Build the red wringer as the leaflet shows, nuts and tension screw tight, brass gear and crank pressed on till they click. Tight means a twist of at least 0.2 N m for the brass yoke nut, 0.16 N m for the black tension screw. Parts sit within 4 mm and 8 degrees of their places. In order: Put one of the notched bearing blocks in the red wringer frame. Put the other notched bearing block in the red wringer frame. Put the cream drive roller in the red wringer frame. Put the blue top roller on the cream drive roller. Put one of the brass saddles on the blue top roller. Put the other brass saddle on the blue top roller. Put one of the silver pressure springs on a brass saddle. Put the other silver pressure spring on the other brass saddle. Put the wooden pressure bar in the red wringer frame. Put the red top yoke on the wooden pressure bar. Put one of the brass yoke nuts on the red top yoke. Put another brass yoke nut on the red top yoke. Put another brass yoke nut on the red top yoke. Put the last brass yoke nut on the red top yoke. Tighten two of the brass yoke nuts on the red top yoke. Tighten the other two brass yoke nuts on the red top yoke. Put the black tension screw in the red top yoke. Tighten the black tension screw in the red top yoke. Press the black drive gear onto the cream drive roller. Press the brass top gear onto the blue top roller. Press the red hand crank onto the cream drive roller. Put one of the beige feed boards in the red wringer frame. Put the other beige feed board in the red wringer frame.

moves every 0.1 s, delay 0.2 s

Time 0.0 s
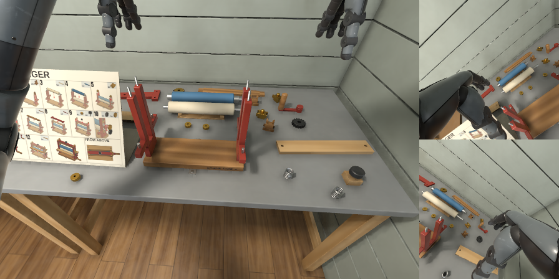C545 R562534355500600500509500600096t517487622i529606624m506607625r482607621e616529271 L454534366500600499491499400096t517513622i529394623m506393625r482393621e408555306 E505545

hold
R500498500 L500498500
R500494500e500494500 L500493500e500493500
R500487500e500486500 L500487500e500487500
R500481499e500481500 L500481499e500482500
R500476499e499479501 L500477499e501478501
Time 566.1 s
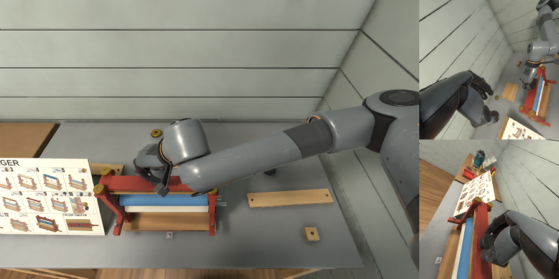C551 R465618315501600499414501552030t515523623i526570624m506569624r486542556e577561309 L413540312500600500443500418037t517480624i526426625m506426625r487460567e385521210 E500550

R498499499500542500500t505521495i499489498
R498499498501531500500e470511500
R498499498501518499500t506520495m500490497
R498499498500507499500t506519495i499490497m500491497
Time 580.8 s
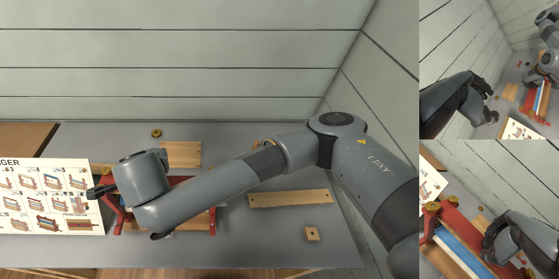C551 R465618315500600500483500599032t517523623i526569625m506573625r486543556e559572310 L413540312500600500443500418037t517480624i526426625m506426625r487460567e386521210 E500550

Rt500492500i501509499m500507499r500498504
Ri501511499m500508499r500497506
Ri501508499m500505499r500498507
Ri500503500m500501500r500499506
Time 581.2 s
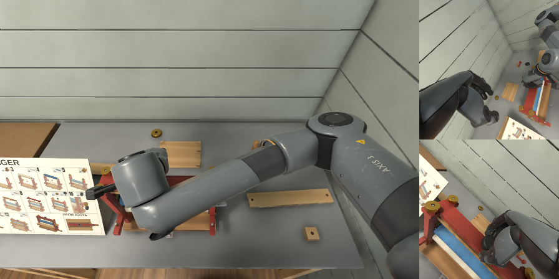C551 R465618314500600500483500599038t517519623i526572625m506576625r486543557e558572310 L413540312500600500443500418037t517480624i526426625m506426625r487460567e386521210 E500550

Ri500499500m500498500r500500505
R500499500
R500498500500495500500
R501498500500486500500
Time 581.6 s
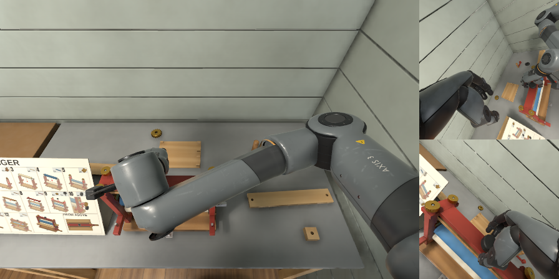C551 R465618314500600500483500599049t517514623i527580624m506580625r487540566e558572310 L413540312500600500443500418037t517480624i526426625m506426625r487460567e386521210 E500550

R502499500500475500500i500500501
R502500500500464500500
R502500500500458500500e534481499
R501500500500456500500
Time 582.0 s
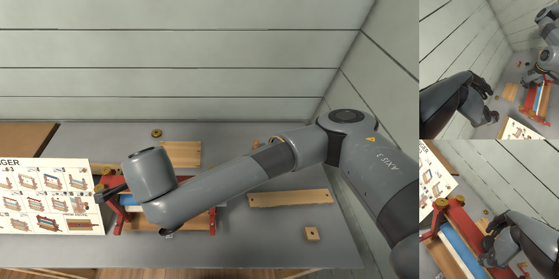C551 R465618314500600500456500590049t517514623i527580625m506579625r487541566e568568310 L413540312500600500443500418037t517480624i526426625m506426625r487460567e386521210 E500550

R501500501500461501500
R500499501499470501500
R500499501499481500500
R500499501500492500500
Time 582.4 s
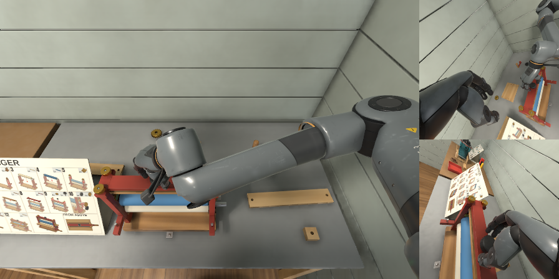C551 R465618314500600501416500554049t517514623i527579625m506579625r487541566e576562309 L413540312500600500443500418037t517480624i526426625m506426625r487460567e386521210 E500550

hold
hold
R500503500
R499505501t500503501i500496500m500497500
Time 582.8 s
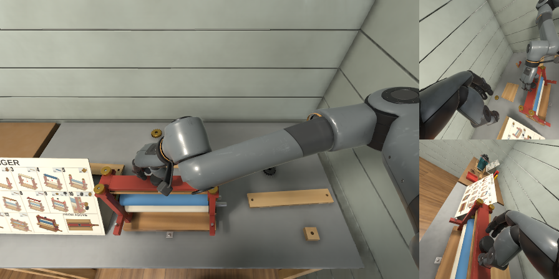C551 R465618315500600500408500538049t517514623i527579625m506579625r487541566e578558310 L413540312500600500443500418037t517480624i526426625m506426625r487460567e386521210 E500550

Rt500505501i499494500m500495500
Rt500505500m500495500
Rt500505500i499494500m500495500
Rt500501500i499493500m500495500
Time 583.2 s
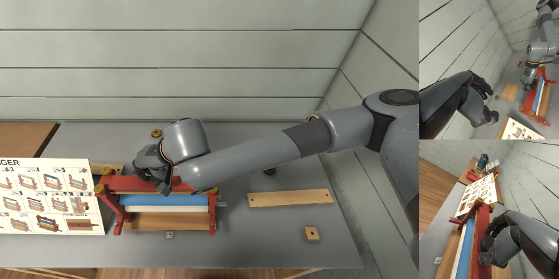C551 R465619315500600500408500539041t517518624i526574625m506575625r487541566e578559309 L413540312500600500443500418037t517480624i526426625m506426625r487460567e386521210 E500550

Rt500499500i499493500m500495500
Ri499493500m500495500
Ri499493500m500495500
Ri500498499m500495500
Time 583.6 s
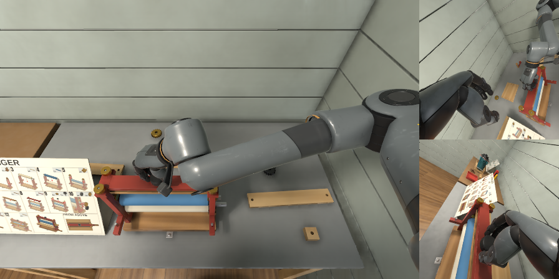C551 R465619315500600500408500539035t517518624i525568625m506570625r487541566e577559310 L413540312500600500443500418037t517480624i526426625m506426625r487460567e386521210 E500550

Rt500502500i500496499m500499500
Rt501514498i499492497m500496498r500500499
Rt502524495i499487496m500492496r500500497
Rt502523495i499486496m500490496
